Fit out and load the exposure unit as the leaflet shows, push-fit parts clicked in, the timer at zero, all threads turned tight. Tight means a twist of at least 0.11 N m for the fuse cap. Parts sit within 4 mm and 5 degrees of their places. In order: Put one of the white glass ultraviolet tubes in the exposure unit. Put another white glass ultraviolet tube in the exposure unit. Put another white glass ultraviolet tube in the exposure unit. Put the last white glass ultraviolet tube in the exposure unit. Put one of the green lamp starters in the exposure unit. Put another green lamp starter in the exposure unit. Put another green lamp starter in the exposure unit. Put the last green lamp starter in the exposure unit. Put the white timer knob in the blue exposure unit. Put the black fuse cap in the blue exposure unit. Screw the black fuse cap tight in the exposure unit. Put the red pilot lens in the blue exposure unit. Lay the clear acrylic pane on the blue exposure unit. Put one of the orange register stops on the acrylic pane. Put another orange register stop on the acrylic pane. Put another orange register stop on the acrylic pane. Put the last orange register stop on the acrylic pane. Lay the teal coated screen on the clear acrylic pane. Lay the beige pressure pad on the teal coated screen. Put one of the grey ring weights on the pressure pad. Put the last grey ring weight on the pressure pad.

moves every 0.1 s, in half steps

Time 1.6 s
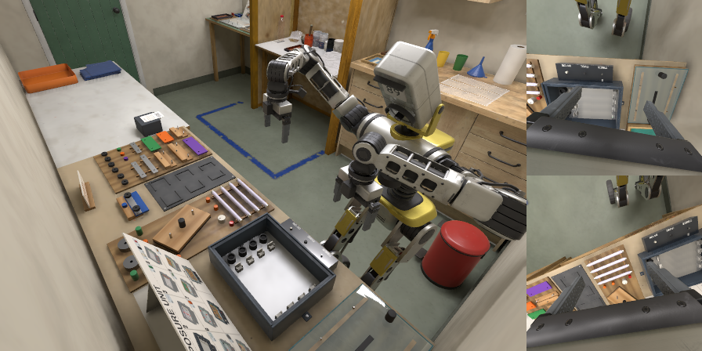C539 R512640477500600500547500412110e541597543 L562653394500600500547500412110e621608354

hold
B500500498
B500500491
B500500482
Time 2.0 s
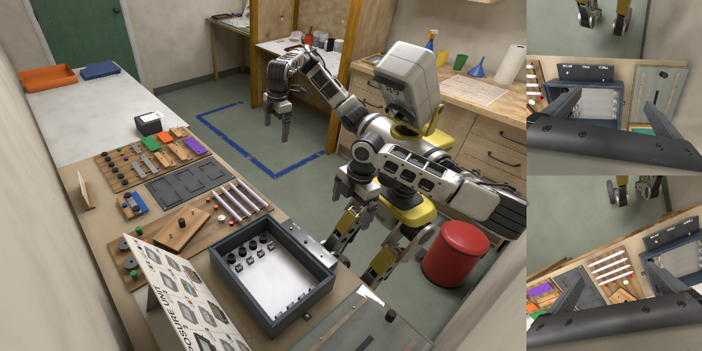C539 R513640479500600500546500411110e541597544 L561653395500600500546500411110e619608354

B500500474
R500500502 B500500466
B500500458
L498500502 B500500450
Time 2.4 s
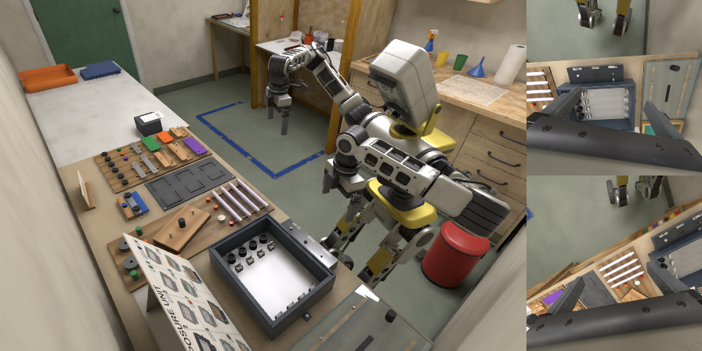C539 R514640493500600500535500406110e549597552 L553653404500600500535500406110e608608355

R500500502 B500500444
B500500438
B500500432
B500500428
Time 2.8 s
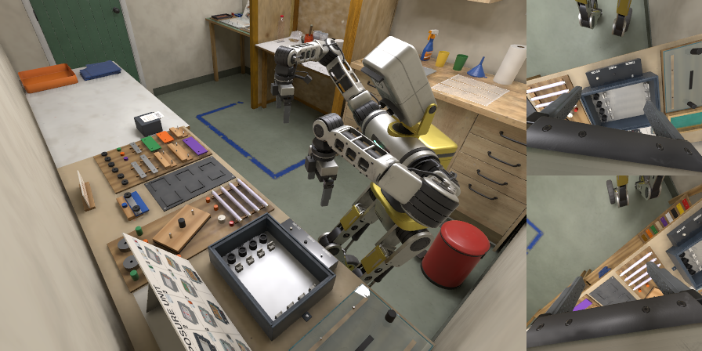C539 R520640512500600500519500402110e566597566 L542653418500600500519500402110e586608362

B500500425
B500500422
B500500420
B500500419
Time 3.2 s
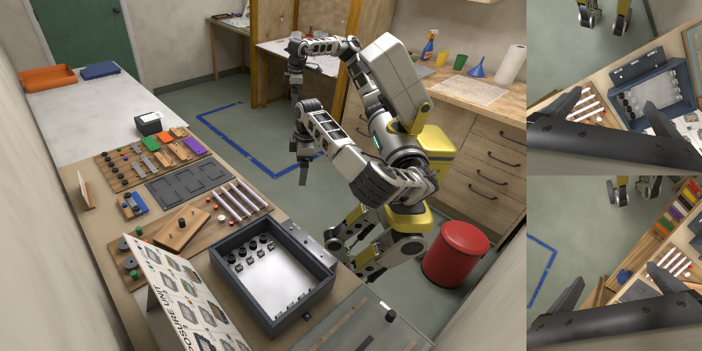C539 R533640536500600500495500400110e591597578 L532653440500600500495500400110e562608375

B500500419
B500500421
B500500423
B500500426
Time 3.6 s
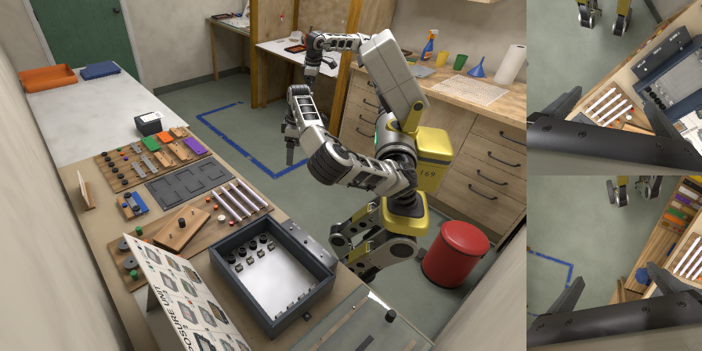C539 R554640560500600500468500405110e618597584 L528653467500600500468500405110e540608394

B500500429
B500500434
B500500440
B501500446
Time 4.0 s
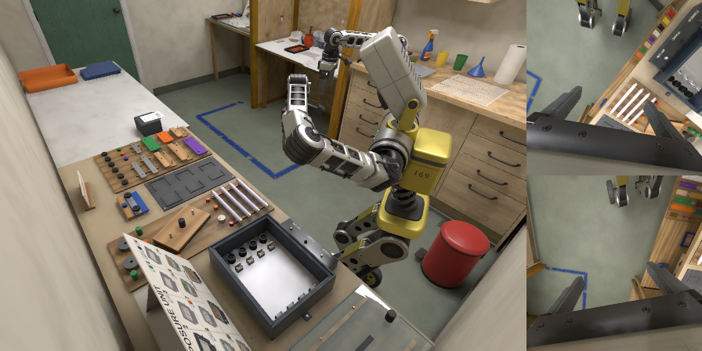C539 R573640573500600500450500413110e641597584 L529653487500600500451500413110e527608413

B501500453
B500500460
B499500468
R500500498 B500500477
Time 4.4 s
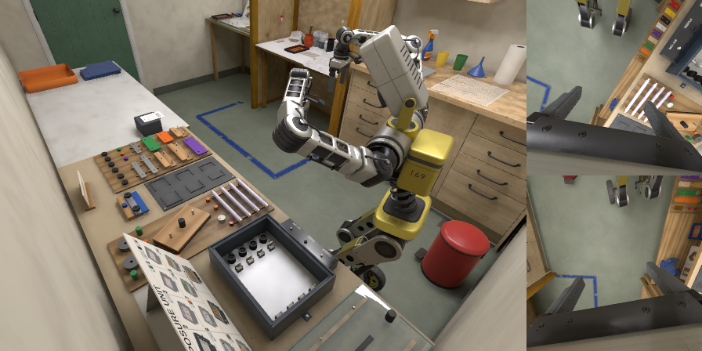C539 R585640578500600500441500420110e655597581 L531653498500600500441500419110e520608427

L500500498 B500500485
R496500500 L498500498
B505500499
B514500501
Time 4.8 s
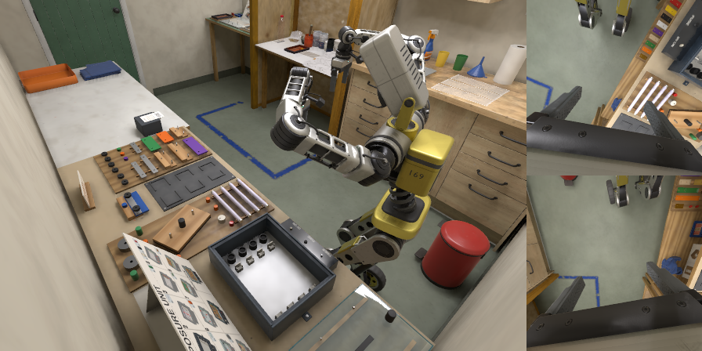C539 R586639580500600500439500421110e657597581 L531652500500600500439500420110e519608430

B525500500
B535500500
B544500500
B552500500
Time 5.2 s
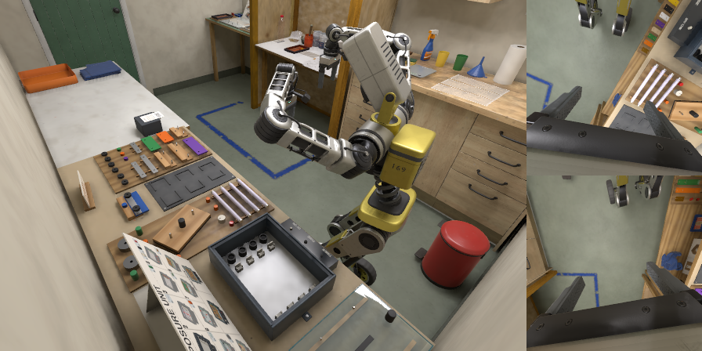C539 R573640590500600500439500421110e646597589 L518652510500600500440500420110e507608438

B558500500
B562500500
B565500500
B566500500
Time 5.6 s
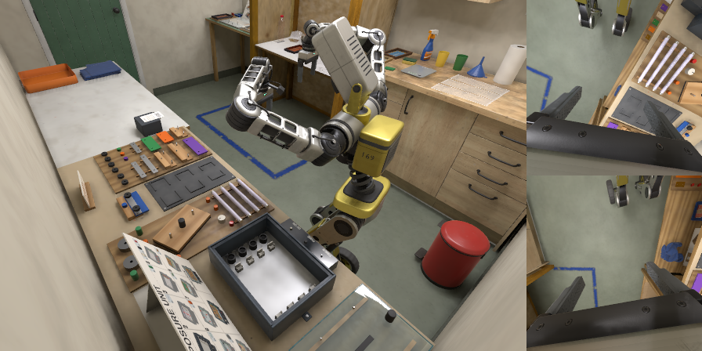C539 R550640607500600500439500421110e624597606 L495653527500600500440500420110e486608455

B566500500
B563500500
B558500500
B552500500
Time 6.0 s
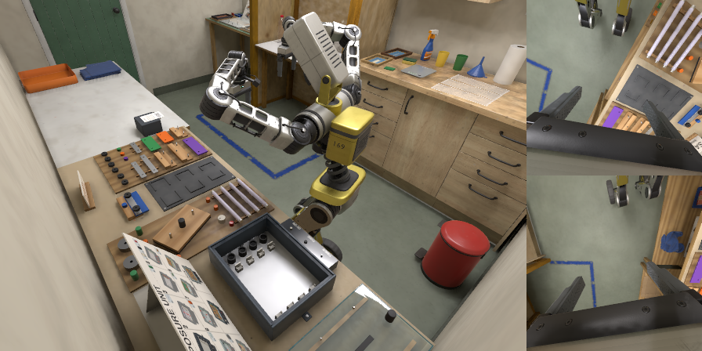C539 R529640623500600500439500421110e602597623 L474653544500600500440500420110e463608472

B546500500
B537500500
B527500500
B517500500
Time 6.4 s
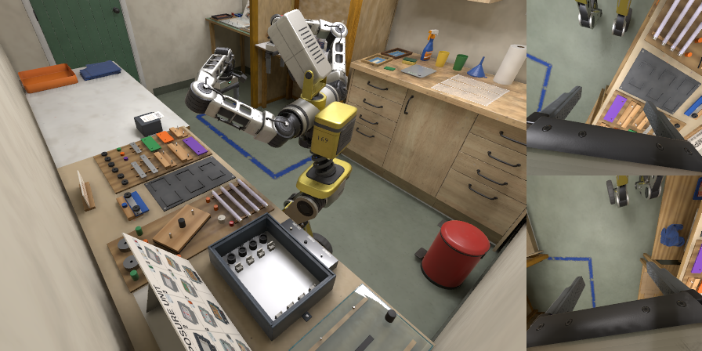C539 R517640633500600500439500421110e589597633 L462653553500600500440500420110e450609482

hold
B501500505
B499500514
B500500525
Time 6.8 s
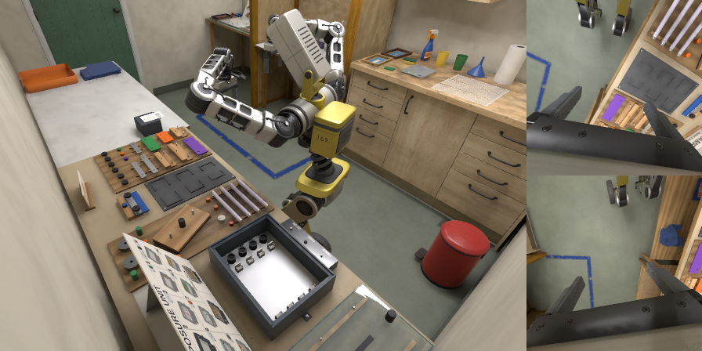C539 R513640632500600500441500419110e585597635 L461653550500600500442500419110e449608481

B500500534
R498500498 B501500543
R498500498 L500500498 B501500552
B501500559
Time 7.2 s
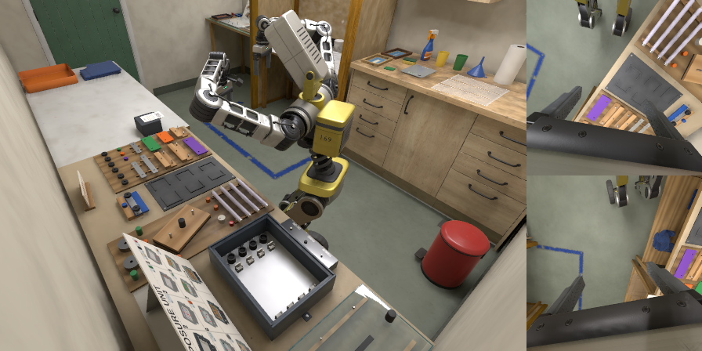C539 R498640624500600500454500411110e571597637 L458653536500600500454500411110e456609467

B500500565
L500500498 B500500570
B500500575
B500500577
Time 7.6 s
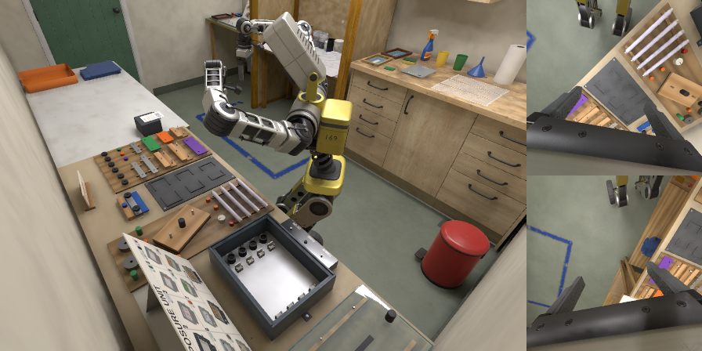C539 R478640609500600500474500403110e546597637 L457653514500600500474500403110e470609447

B500500579
B501500579
B501500578
B500500576
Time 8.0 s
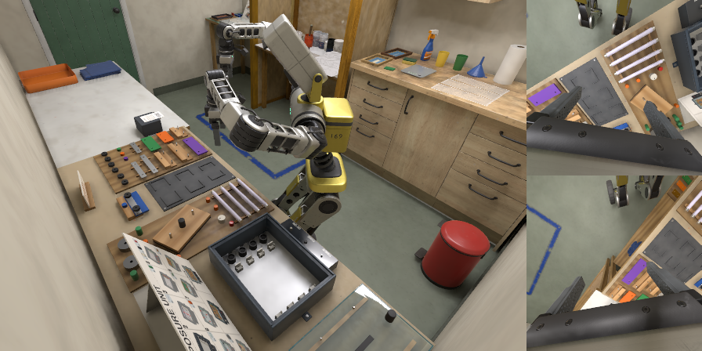C539 R459640587500600500498500400110e519597631 L462653490500600500498500400110e491609428

B500500572
B500500567
B500500561
B500500554
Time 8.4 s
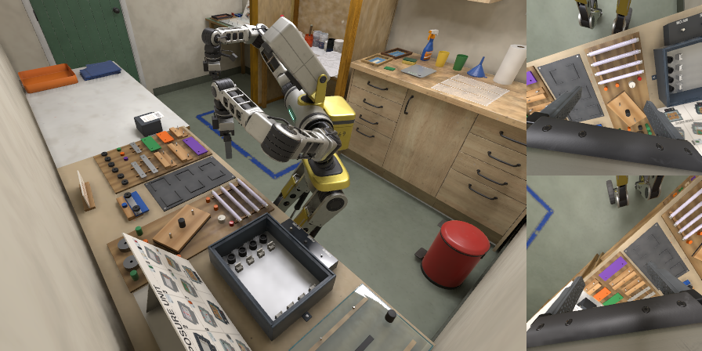C539 R449640566500600500518500402110e498597621 L471653472500600500518500402110e513609416

B500500546
L500500502 B500500537
B500500528
R500500502 B500500519
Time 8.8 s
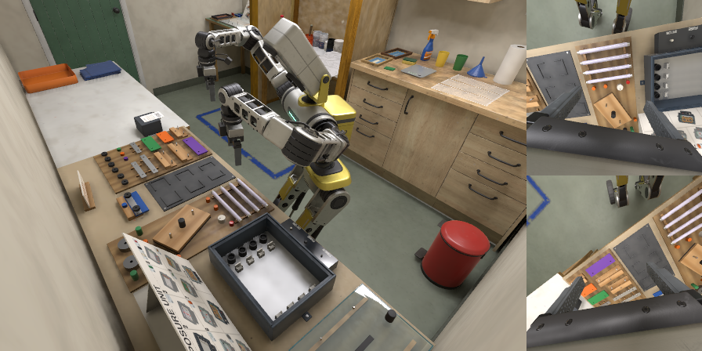C539 R445640554500600500528500404110e487597613 L477653463500600500529500404110e526609412

hold
R500500502 L498500502
hold
hold
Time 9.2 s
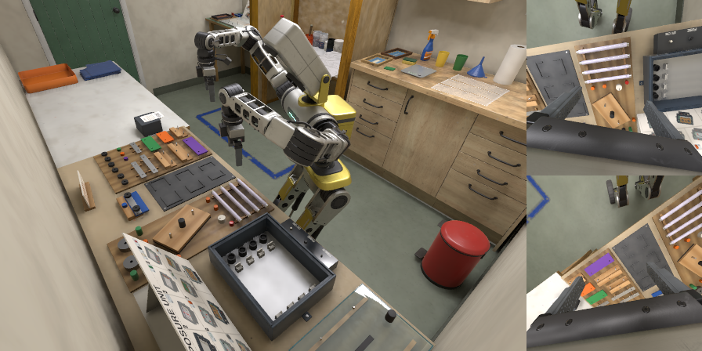C539 R445640554500600500529500404110e486597612 L477653463500600500529500404110e527609412

hold
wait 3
L492506502500490500500
L484512505500480500460
L480522507500472500460
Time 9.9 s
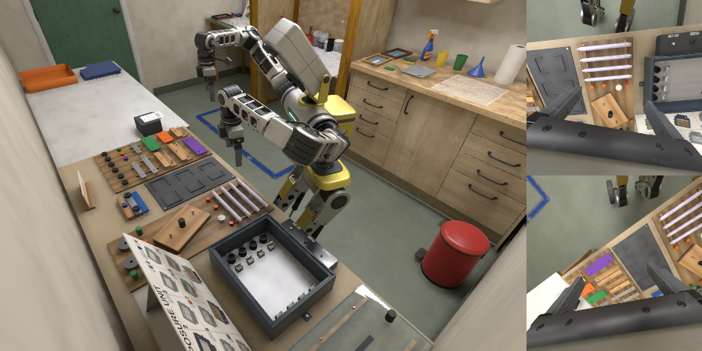C539 R445640554500600500529500404110e486597612 L476654463500600500534500406110e526609412

L477530509500466500460
L475532509500462500463
L473534508500462500500
L473534508500464500500
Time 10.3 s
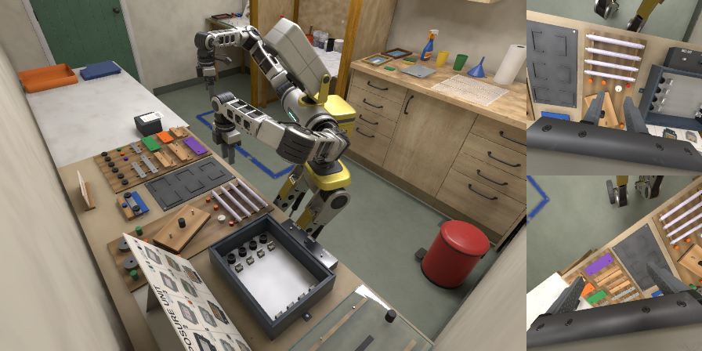C539 R445640554500600500529500404110e486597612 L471660465500600500558500418034e521610415

L475534509500464500500e483500513
L475534509500462502500
L475532509500462502500
L478530507500462500500
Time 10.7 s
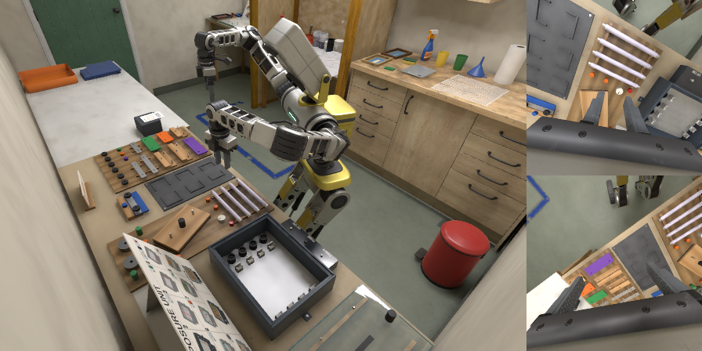C539 R445640554500600500529500404110e486597612 L466668467500600500578500438034e517610418

L478530507500462500500
L480528507500464500500
L482524505500464500500
L484522507502464502500
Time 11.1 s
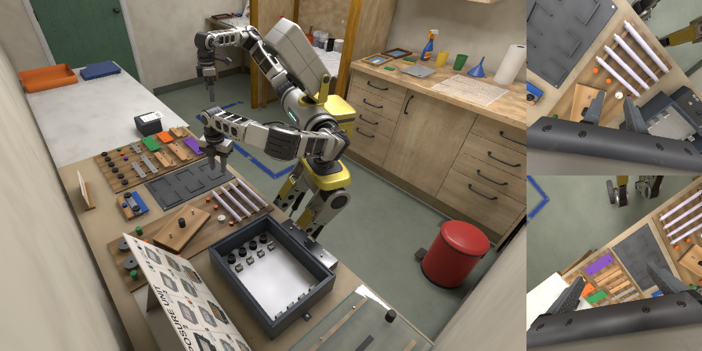C539 R445640554500600500529500404110e486597612 L461674468501600500593499462034e513612420

L486520505500462502500e491498511
L488518503500462500500e491494513
L488514505500464500500
L490512503500464500500
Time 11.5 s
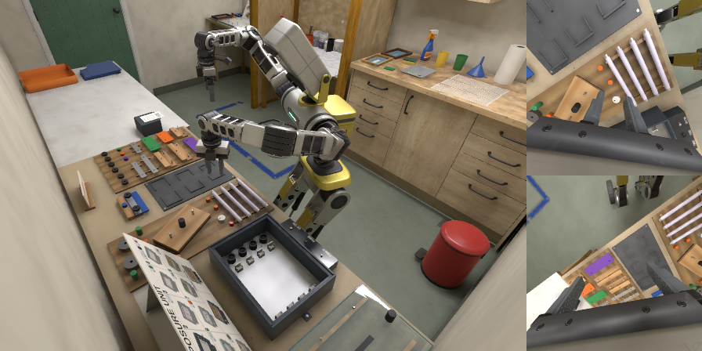C539 R445640554500600500529500404110e486597612 L457678469500600500600500494034e511612423

L494510502500462500500
L496506502500462500500
L496504502500464500500
L498502500500464500500
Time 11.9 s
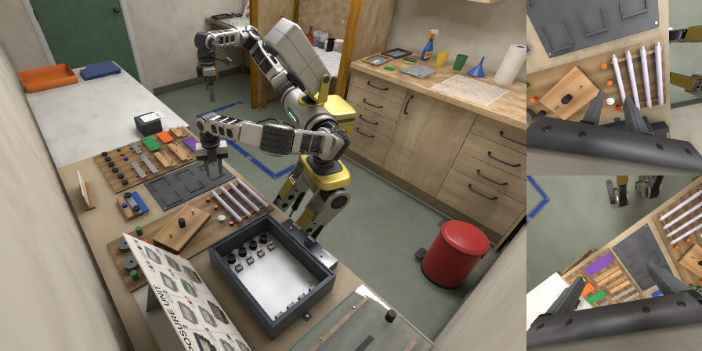C539 R445640554500600500529500404110e485597612 L456680470500600500597500522034e510611424

L500502500500462500500
L500504500500462500500
L500506502500464500500
L498514502500464502500
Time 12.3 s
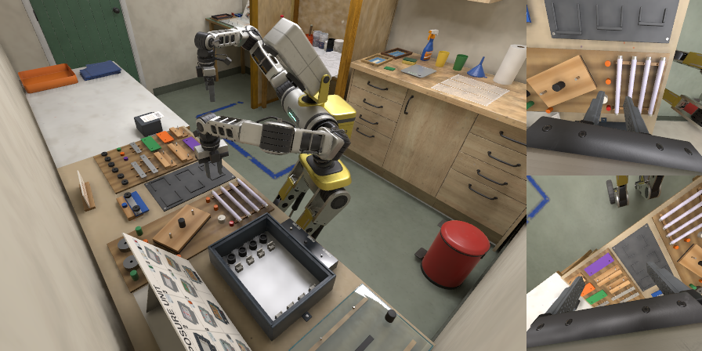C539 R445640554500600500529500404110e486597612 L456681470500600500589500546034e510611425

L498522502500468500500e496498508
L498532504500480500500e494502508
L498534504
L500522502
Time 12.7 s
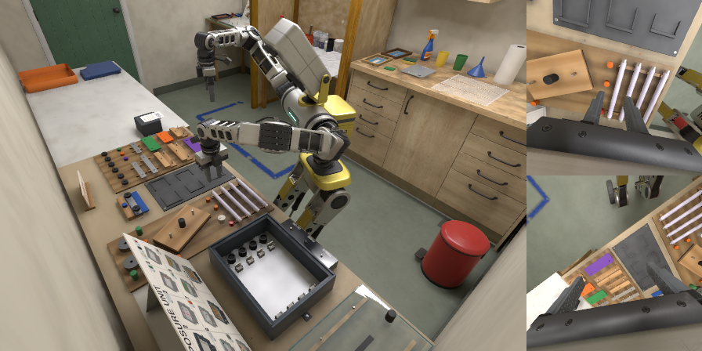C539 R445640554500600500529500404110e486597612 L455687471500600500578500563034e509611426

L500508500
hold
hold
hold
L506510496
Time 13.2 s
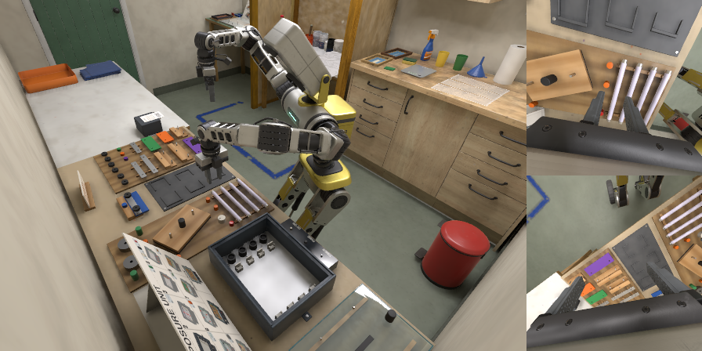C539 R445640554500600500529500404110e486597612 L455688471500600500578500562034e508612426

L513526491
L525548484
L533566478
L536572476
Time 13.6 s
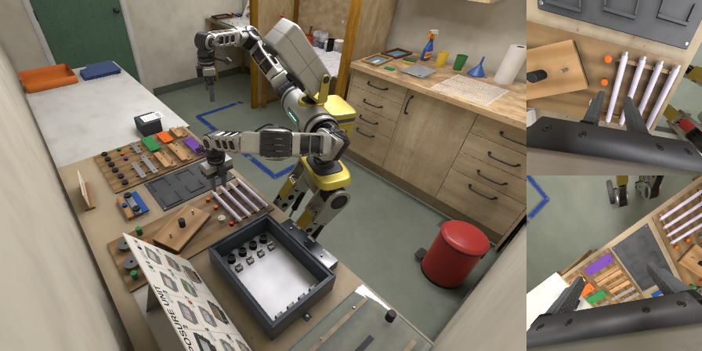C539 R445640554500600500529500404110e486597612 L460698467500600500578500562034e510615422

L531570480
L521562487
L508554495e493540490
L502548498
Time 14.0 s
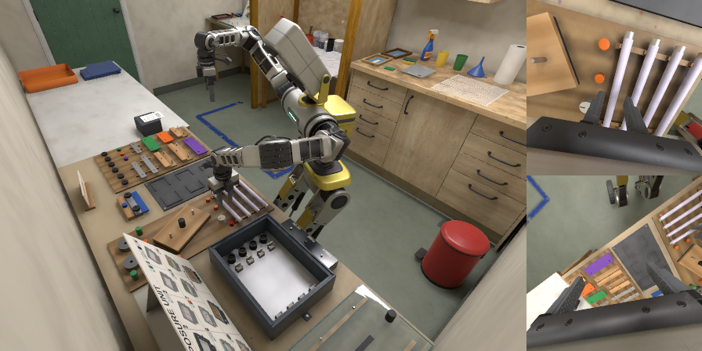C539 R445640554500600500529500404110e486597612 L465712464500600500578500562034e509623419

L500542498500500500486
L500526500
L500510502
hold
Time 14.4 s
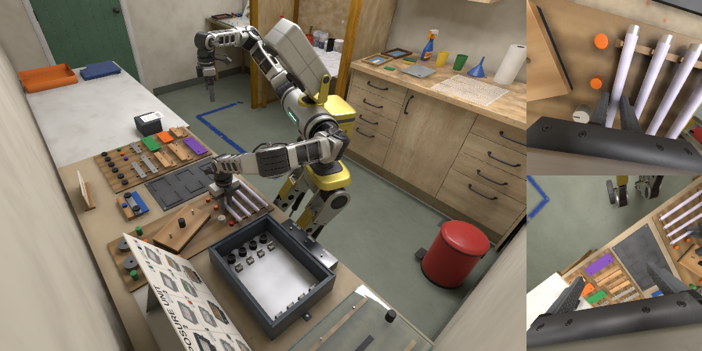C539 R445640554500600500529500404110e486597612 L465718464500600500578500562020e508626419

L500500500
L500500500500500500496
hold
L500500500500500500484
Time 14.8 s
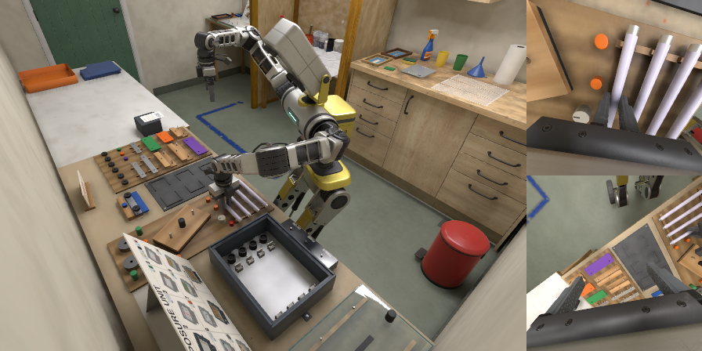C539 R445640554500600500529500404110e486597612 L465718464500600500578500562016e508626419

hold
hold
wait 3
L500482500
L500464498
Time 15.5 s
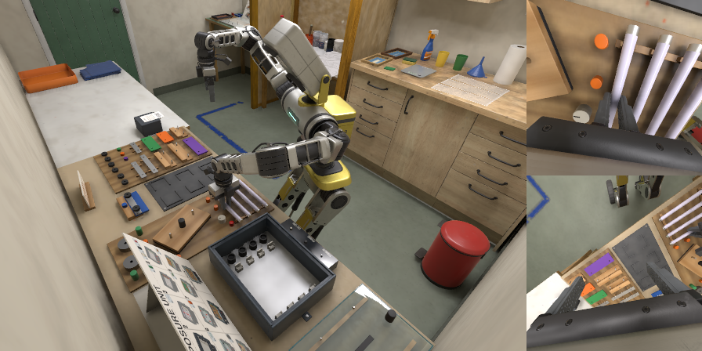C539 R445640554500600500529500404110e486597612 L465717464500600500578500562015e508626419

L505448490
L509440479
L521438459
L530444440
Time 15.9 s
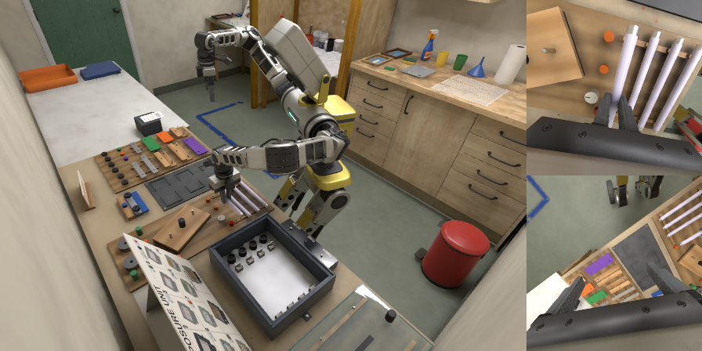C539 R445640554500600500529500404110e486597612 L467704459500600500578500562015e516620414

L537452422
L540460410e586510443
L538472402
L536484398
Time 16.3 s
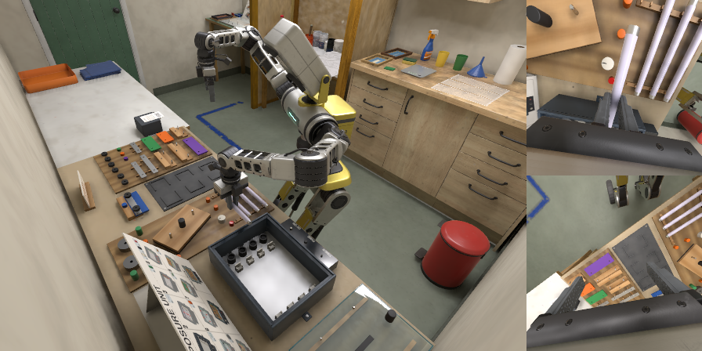C539 R445640554500600500529500404110e486597612 L475696443499600500578500562015e534621402

L534492398e581538461
L532498396
L533504392
L533506394
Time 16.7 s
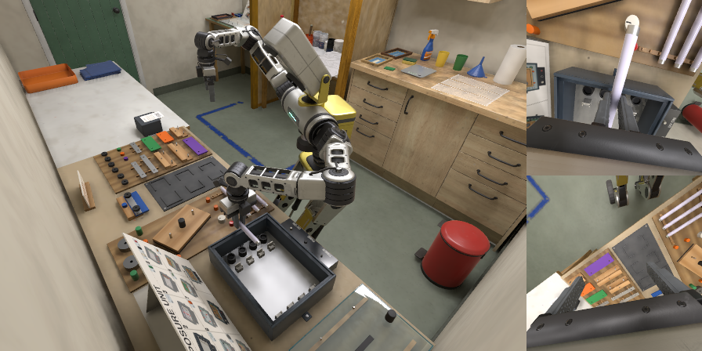C539 R445640554500600500529500404110e486597612 L483695417500600500578500562015e551629395

L530508396
L528512396
L528516398
L528520402
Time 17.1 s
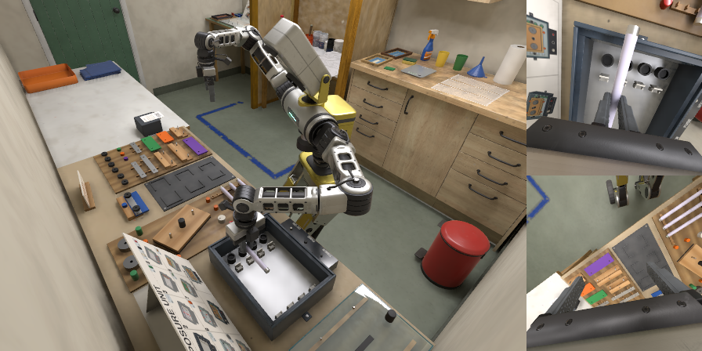C539 R445640554500600500529500404110e486597612 L489697397500600501578500562015e562635393

L523532417
L518544437
L510546465
L503538488
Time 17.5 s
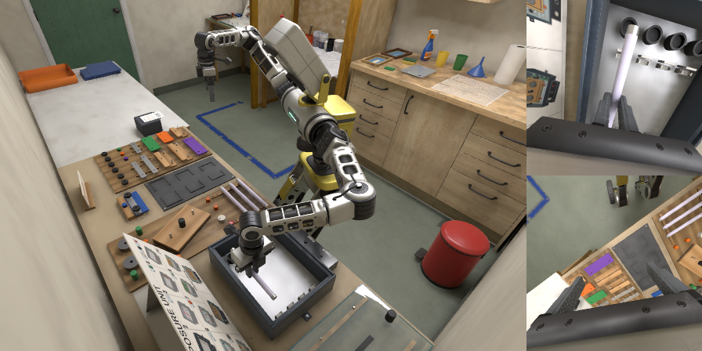C539 R445640554500600500529500404110e486597612 L494706380500600500578500562015e564638393

L498522500
hold
hold
hold
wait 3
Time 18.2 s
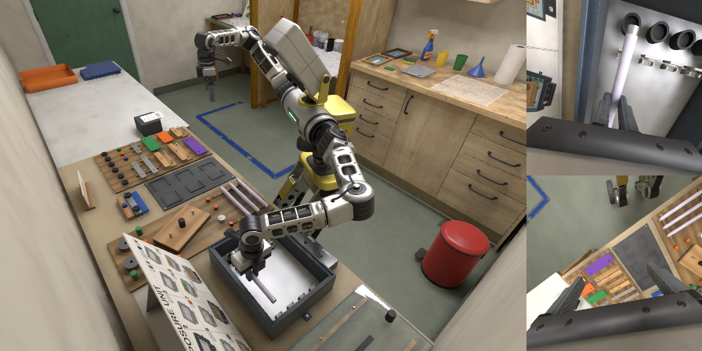C539 R445640554500600500529500404110e486597612 L494709380500600500578500562015e563638393

L502504496
L506508492502500502500
L511512487504500502500
L513516483504500502500
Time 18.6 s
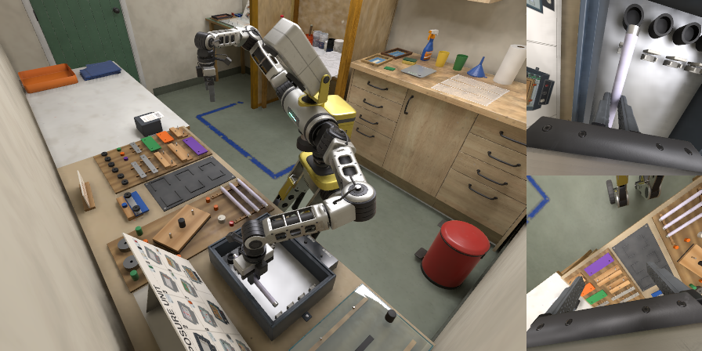C539 R445640554500600500529500404110e486597612 L495710379499600501578500562015e564639393

L515518481504500502500
L515518481504500502500
L511514485502500502500
L507510490
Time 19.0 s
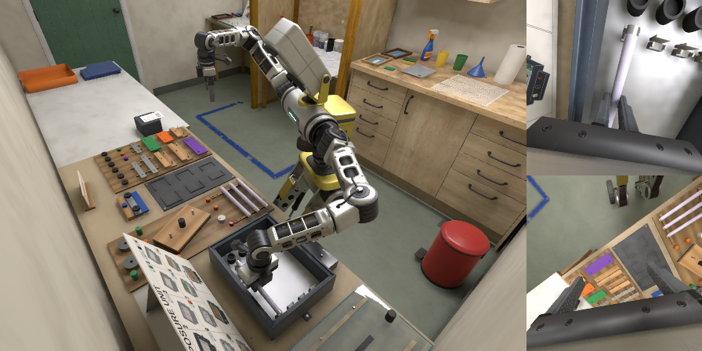C539 R445640554500600500529500404110e486597612 L498714374497600504578500562015e566641393

L504510496496500498500
L502512498492500496500
L500510500494500496500
L498508502
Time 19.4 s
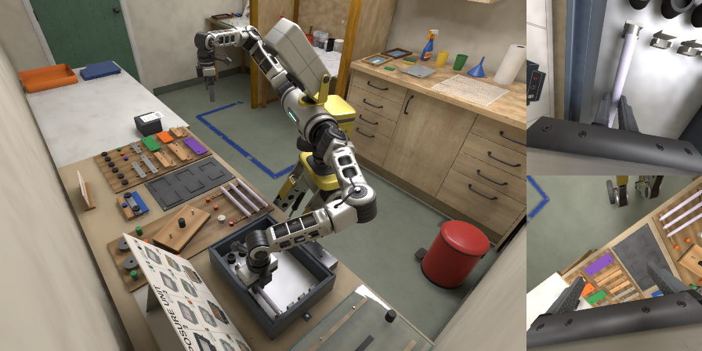C539 R445640554500600500529500404110e486597612 L498716374500600500578500562015e565641393

hold
hold
hold
L500506500
L500514500
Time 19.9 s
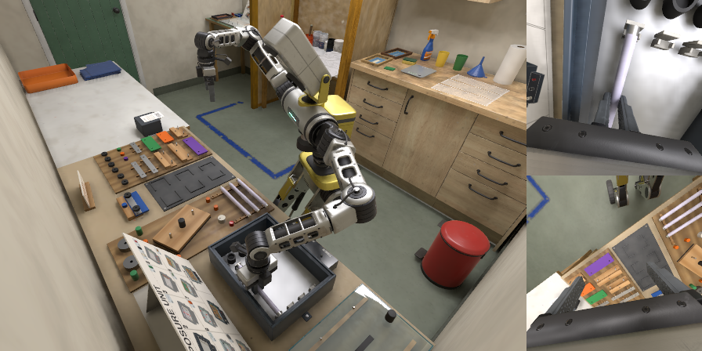C539 R445640554500600500529500404110e486597612 L498717375500600500578500562015e565641393

L500518500
L502522500
L502524500
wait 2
L502510500
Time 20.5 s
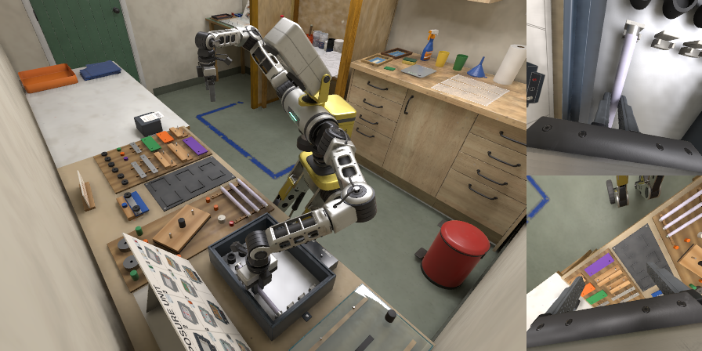C539 R445640554500600500529500404110e485597612 L498717375499600500578501562015e564641393

L502498500
L500496500
hold
hold
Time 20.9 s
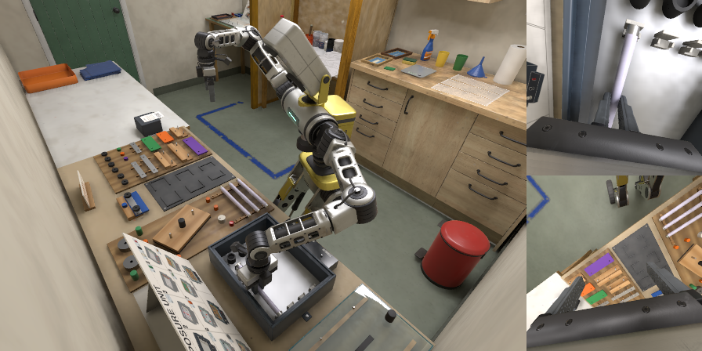C539 R445640554500600500529500404110e486597612 L498717375499600500578500562015e565641393

hold
hold
L498496500500500498517
hold
hold
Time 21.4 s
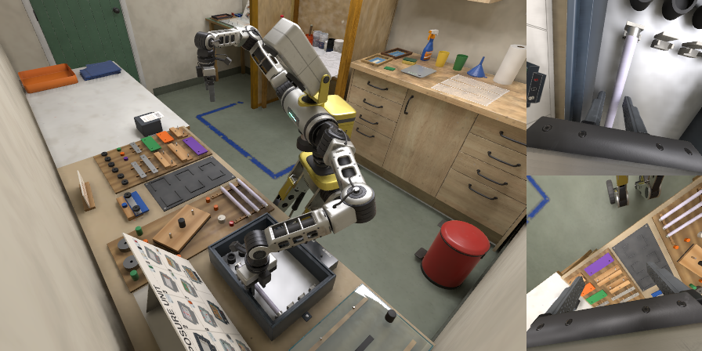C539 R445640554500600500529500404110e486597612 L498716374500600500578500562032e564641393

L502500500
L502492502
L500478504
L493464512
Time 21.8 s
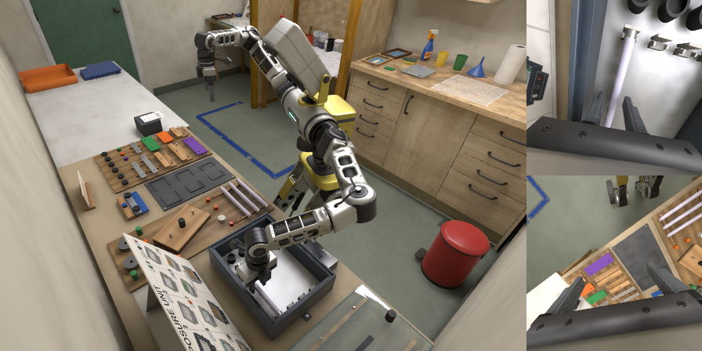C539 R445640554500600500529500404110e486597612 L498713375500600500578500562032e565640393

L489454523
L486456537500500500503
L481462549
L476466563
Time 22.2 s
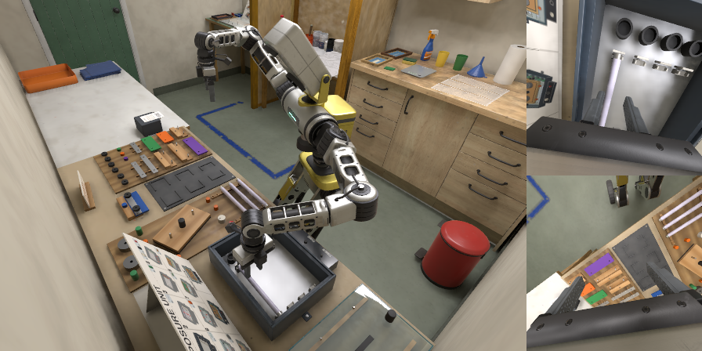C539 R445640554500600500529500404110e486597612 L494704384500600500578500562035e565639393

L471466576
L469468586
L466468590
L466470592
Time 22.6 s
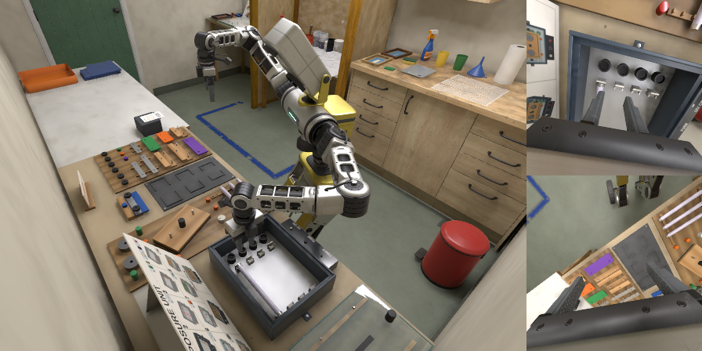C539 R445640554500600500529500404110e486597612 L488697401500600500578500562035e559636393

L466470592
L468472592
L468472592e441470514
L466474594e439466518
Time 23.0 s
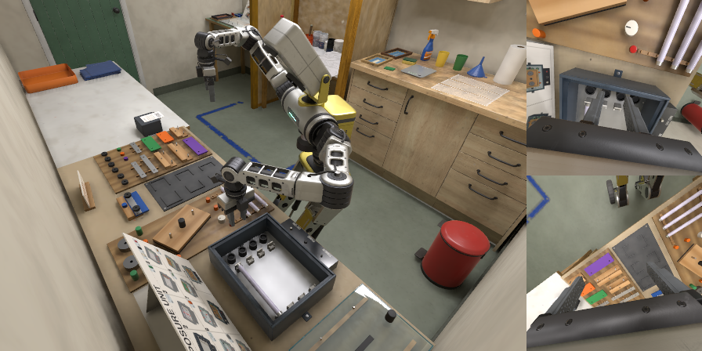C539 R445640554500600500529500404110e486597612 L480690424500600500578500562035e548631395

L466474594e437470522
L468476594e434470528
L468478594
L468480596
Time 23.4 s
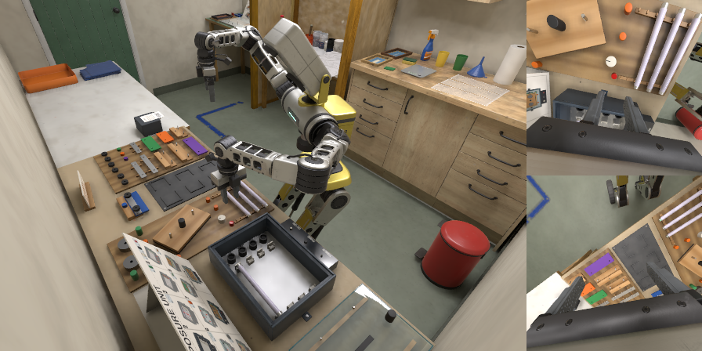C539 R445640554500600500529500404110e486597612 L474685442500600500578500562035e533624402

L468482596
L470486596
L470490598
L472500592e438486556
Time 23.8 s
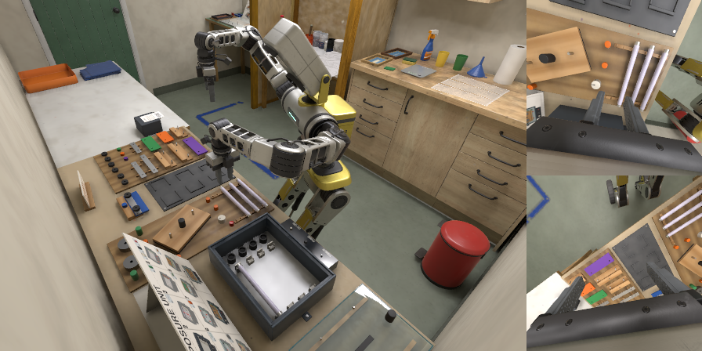C539 R445640554500600500529500404110e486597612 L466682466500600500578500562035e517620413

L477512583e447492553
L486524561e459504540
L494530534e477510521
L499526512
